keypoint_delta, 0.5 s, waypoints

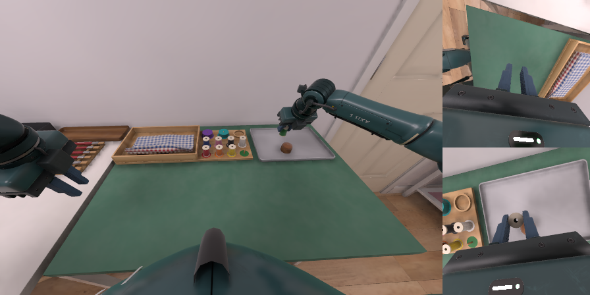R 255 337 497, -3 87 50, 100 -1 8, 27. L -324 285 190, -1 99 15, -4 -15 99, 18. Base. Camera 437, 0 66 75, 100 0 0

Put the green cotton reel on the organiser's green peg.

R369501455503502498494502499 L500500500 B500500500
